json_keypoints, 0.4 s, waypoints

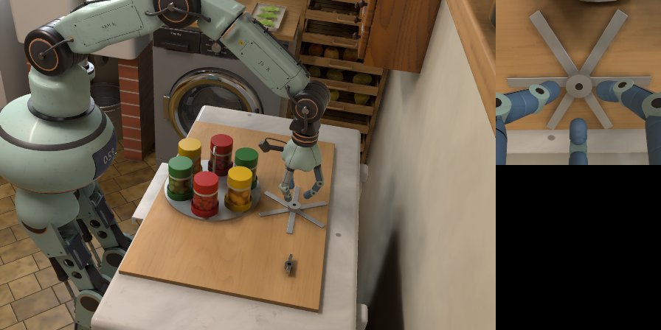R 619 -95 72, 0 0 -100, 51 86 0, 39, tips 0 -28 147, 24 14 147, -24 14 147. Base. Camera 632 -1138 885, -11 80 -59, 98 18 8
{"arm": {"points": [619.1, -95.0, 192.2, 603.9, -120.2, 72.2, 634.0, -69.0, 72.3], "thumb": [0.0, -27.9, 146.8], "index": [23.9, 13.7, 146.7], "middle": [-23.9, 13.7, 146.9]}, "base": [0.0, 0.0, 0.000]}

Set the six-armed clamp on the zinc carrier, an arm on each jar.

{"arm": {"points": [619.7, -96.0, 167.3, 604.7, -121.5, 47.3, 634.5, -69.7, 47.4], "thumb": [0.0, -28.0, 146.8], "index": [24.1, 13.5, 146.9], "middle": [-24.2, 13.7, 147.0]}, "base": [0.1, 0.0, 0.000]}
